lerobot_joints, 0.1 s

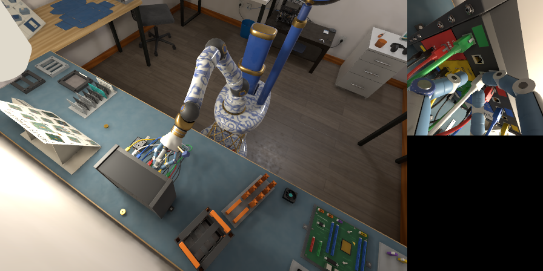R joints -128 -31 -122 91 -65 29 97, 713 -125 230, 77 -15 -62, 25 -82 52, 21, tips 0 -20 146, 17 10 146, -11 12 145. Torso joints 413. Base. Camera 919 126 953, -49 -18 -85, -44 89 7
{"j1.pos": -128.2, "j2.pos": -31.3, "j3.pos": -121.7, "j4.pos": 91.2, "j5.pos": -65.4, "j6.pos": 28.7, "j7.pos": 97.3, "grip.pos": 15, "thumb_x.pos": 0.0, "thumb_y.pos": -20.3, "thumb_z.pos": 146.5, "index_x.pos": 16.8, "index_y.pos": 9.9, "index_z.pos": 146.2, "middle_x.pos": -10.9, "middle_y.pos": 11.8, "middle_z.pos": 145.0, "t1.pos": 413.1, "forward.pos": 0.0, "left.pos": 0.0, "turn_left.pos": 0.0}

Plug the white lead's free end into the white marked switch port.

{"j1.pos": -128.8, "j2.pos": -30.4, "j3.pos": -123.0, "j4.pos": 92.2, "j5.pos": -66.8, "j6.pos": 28.5, "j7.pos": 99.0, "grip.pos": 19, "thumb_x.pos": 0.0, "thumb_y.pos": -20.2, "thumb_z.pos": 146.2, "index_x.pos": 17.1, "index_y.pos": 10.2, "index_z.pos": 146.3, "middle_x.pos": -22.0, "middle_y.pos": 11.4, "middle_z.pos": 148.0, "t1.pos": 413.0, "forward.pos": -0.1, "left.pos": -0.1, "turn_left.pos": 0.0}
